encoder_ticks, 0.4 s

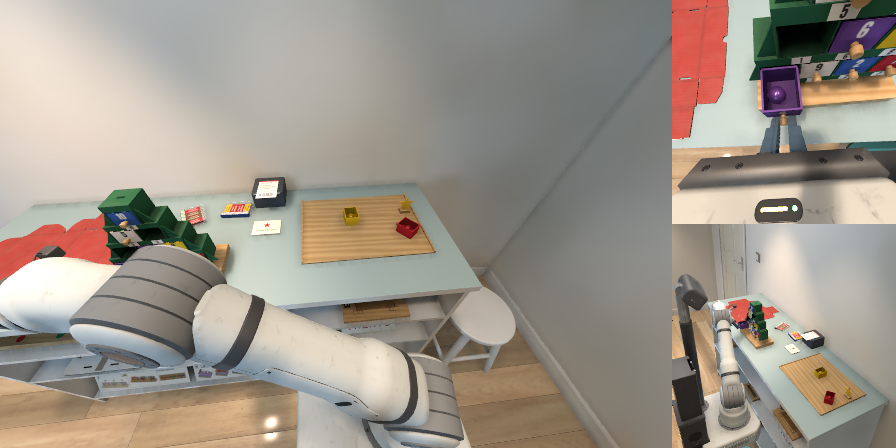R joints -77 46 66 -38 64 90, 333 659 83, 57 1 -82, 4 -100 1, 11. Torso joints 408. Base. Camera 5 143 584, 72 -7 -69, -9 -100 0
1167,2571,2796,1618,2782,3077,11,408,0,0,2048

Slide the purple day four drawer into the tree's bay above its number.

1172,2573,2793,1618,2781,3072,0,408,0,0,2048
